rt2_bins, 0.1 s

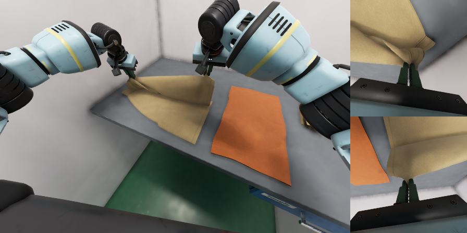R 684 -55 997, 50 -7 -86, 13 99 -1, 4. L 738 309 924, 42 -1 -91, 4 100 1, 6. Base. Head 8 48. Camera 217 11 1230, 66 9 -74, 14 -99 0

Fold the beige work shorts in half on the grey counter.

0 124 129 128 126 126 128 255 128 128 127 126 126 128 240 128 128 128 128 128
